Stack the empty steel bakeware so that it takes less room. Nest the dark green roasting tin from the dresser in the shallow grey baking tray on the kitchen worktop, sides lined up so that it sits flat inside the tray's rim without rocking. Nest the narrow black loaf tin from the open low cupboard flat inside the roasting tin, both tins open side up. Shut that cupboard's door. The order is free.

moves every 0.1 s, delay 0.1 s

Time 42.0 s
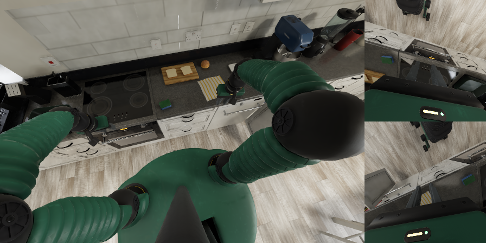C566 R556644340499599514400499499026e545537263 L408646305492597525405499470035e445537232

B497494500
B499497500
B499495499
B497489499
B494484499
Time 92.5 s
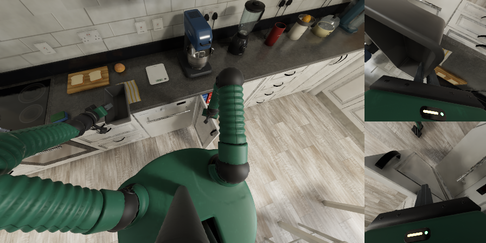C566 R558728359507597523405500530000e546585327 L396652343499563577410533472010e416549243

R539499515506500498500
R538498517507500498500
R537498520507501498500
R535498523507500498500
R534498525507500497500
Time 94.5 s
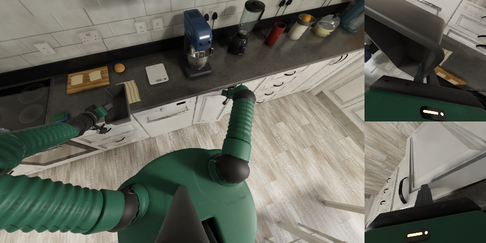C566 R603728419519579558405500530000e573616327 L396652343499563577410532472010e415549242

R499498517502500500500
R499498516
R499498510501500499500
hold
R499497499501500500500
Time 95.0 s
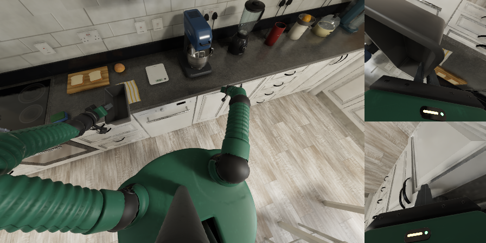C566 R603728427519578559405500530000e572626327 L396652343499563577410532472010e415549242

hold
hold
hold
hold
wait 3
R498490482
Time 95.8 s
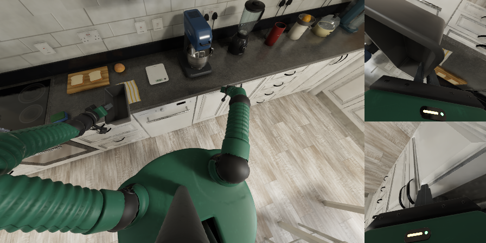C566 R603728427519578560405500530000e572626327 L396652343499563577410532472010e415549242

R498482464
R498477454
R497476451
R494474452499499500500
R489473456497498501500
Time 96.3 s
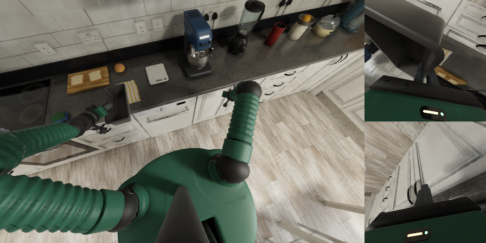C566 R601719408519577560405500530000e572603327 L396652343499563577410532472010e415549243

R483472460495497501500
R478470463494496501500
R474468465493495501500
R472467466492495501500
R472467466492495501500
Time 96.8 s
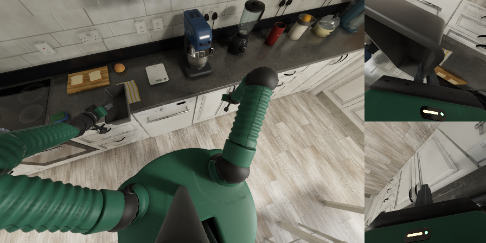C566 R592705390515582556403501525000e568579320 L396652343499563577410532472010e415549243

R472467466493495501500
R472467466493495501500 L501498498
R472467466492494502500
R472467467492494502500
R473467466493495501500
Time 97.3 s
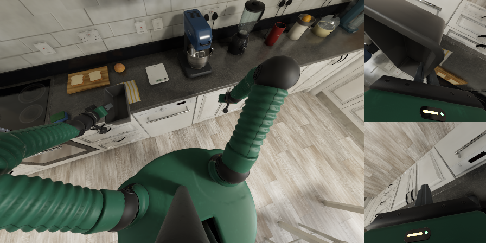C566 R575686371508589545401501514000e562558306 L396652343499563577410533472010e415549243

R472467466493495501500
R472467466492495501500
R473467466492495501500
R473467466492494502500
R473467466492494502500
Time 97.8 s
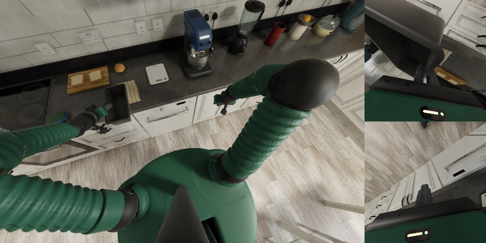C566 R561669354503594534400501505000e557544285 L396652343499563577410533472010e415549243

R474468467493495501500
R481478477495496501500
R491490490
hold
R502499500499500501500
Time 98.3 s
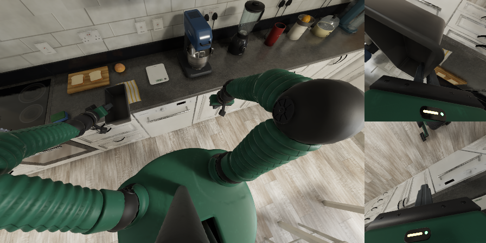C566 R551659343500596527400501499000e551538269 L396652343499563577410533472010e416549244

hold
hold
hold
hold
R501499499
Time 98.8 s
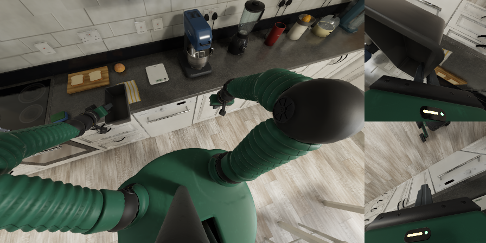C566 R551659343500597526400500499000e550538269 L396652343499563577410533472010e415549243

R502499499
hold
hold
hold
B500501500
B501504500
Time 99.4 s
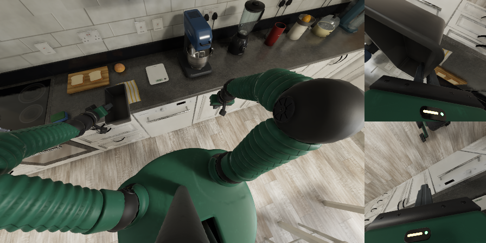C566 R552659343500597526400500499000e550538269 L396652343499563577410533472010e415549243

B502508501
B504512502
B505517502
B506522502
B508526503
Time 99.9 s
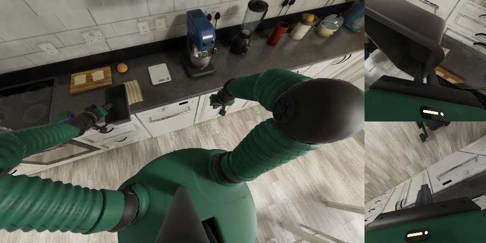C566 R551659343499597526400499499000e550538268 L395652343499564577409532472010e415549243

B509529504
B510533504
B511538504
B512542505
B513545506
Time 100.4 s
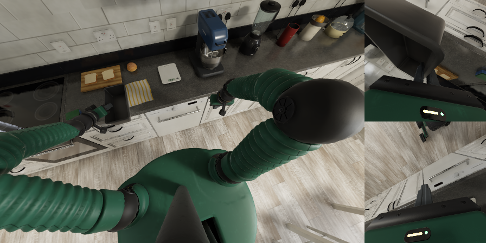C566 R551659343499597526400500499000e549538268 L396652343499563577410532472010e414549243

B514549506
B515552506
B516555506
B517558507
B518560507
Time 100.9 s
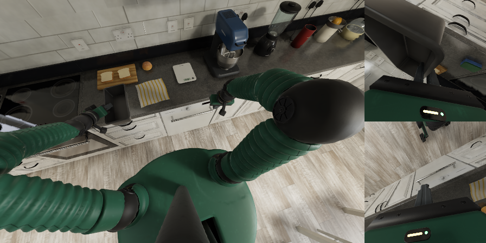C566 R551659343499597526400500499000e553538268 L396652343499563577410532472010e417549243

B519562507
B519564508
B519566508
B519568508
B520569508
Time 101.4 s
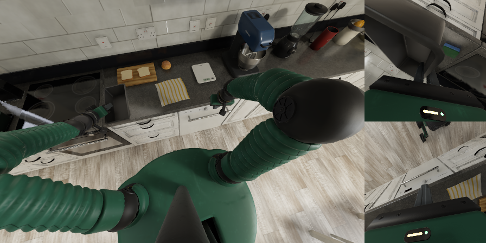C566 R551659343499597526400500499000e550538268 L396652343499564577410532472010e414549243

B520570508
B520571508
B521571508
B521570509
B520570509
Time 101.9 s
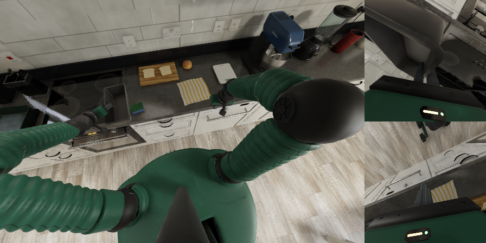C566 R552659343500597526400500499000e555538269 L396652343499563577410533472010e419549243

B520570508
B520569508
B520567508
B519566508
R502499499 B519564508
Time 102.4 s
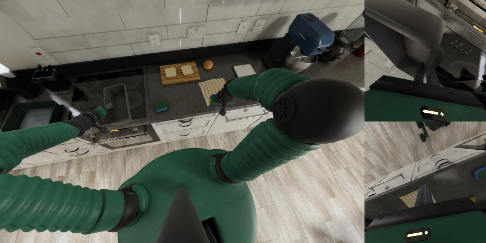C566 R552659343500597526400500499000e551538269 L396652343499563577410533472010e416549243

B518562507
B517560507
B517558507
B516555506
B515552506
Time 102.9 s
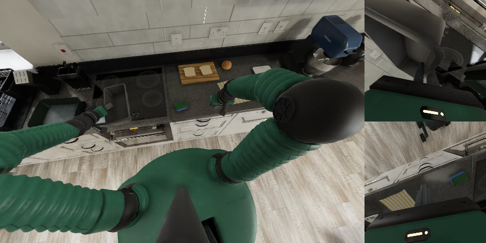C566 R552659343500597526400500499000e554538269 L397652343499563577410533472010e419549244

B514548506
B513545505
B512542505
B511538505
B510533504
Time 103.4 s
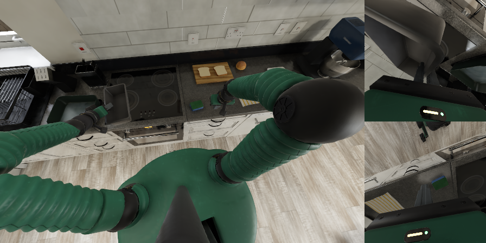C566 R552659343500597526400500499000e554538269 L397652343499563577410533472010e419549243

B509529503
B508525503
B506521503
B505517502
B504513501
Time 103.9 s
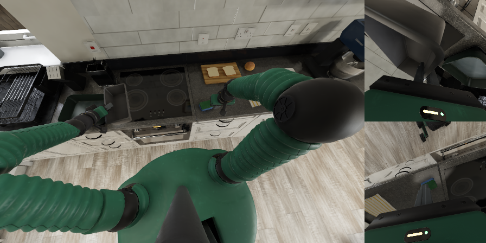C566 R553659343500597526400500499000e553538269 L397652343499563577410533472010e418549243

B502508501
hold
hold
hold
hold
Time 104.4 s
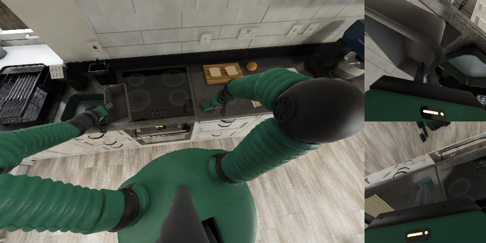C566 R552659343500597526400500499000e552538269 L397652343499563577410533472010e416549243

hold
hold
hold
hold
hold
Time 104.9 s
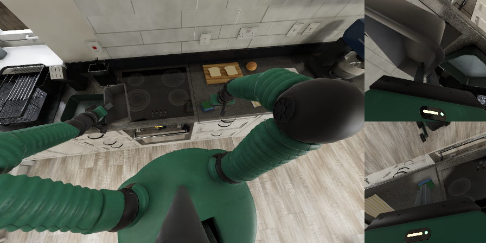C566 R552659343500597526400500499000e551538269 L396652343499563577410533472010e415549243

hold
L486499501500492499500
L470502503500485499500
L464503504501482500500
L464503503501481500500
L464502503500481500500
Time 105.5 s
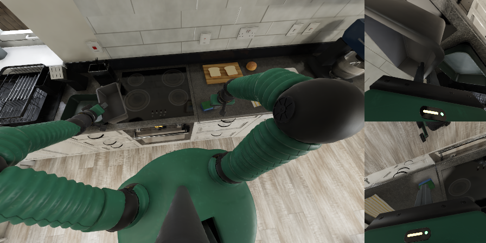C566 R552659343500597526400500499000e550538269 L386654345486563576416533457010e417550248

L464502502500482500500
L465501502500482500500
L465501502501481500500
L464502502501481499500
L464502502501481500500
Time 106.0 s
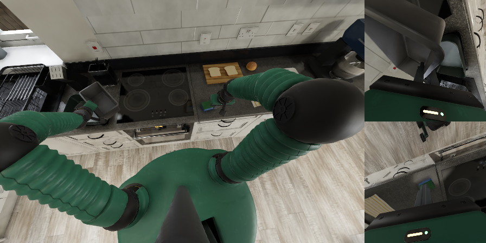C566 R552659343500597526400500499000e550538269 L366656347460564566436532431010e422553260

L465502501500481500500
L465502501500481500500
L465501501501482500500
L465501501501482501500
L465501501501481501500
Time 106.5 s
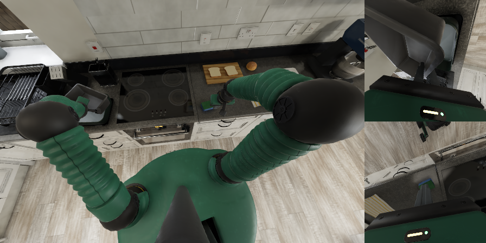C566 R552659343500597526400500499000e550538268 L346660348441565548464532412010e430562277

L466501502501481501500
L467501502501482501500
L470503502501483502500
L478509501502488502500
L486517501502494501500
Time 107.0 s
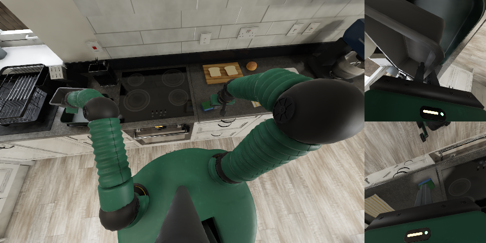C566 R552659343500597526400500499000e550538268 L328663349428565524496531405010e439587296

L492523498501497501500
L498525497
L501516498
hold
hold
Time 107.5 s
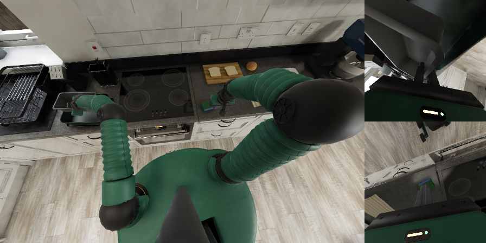C566 R552659343500597526400500499000e551538268 L324675350426564520501532405010e438600299

hold
hold
L502508503
L503519508
L503523507
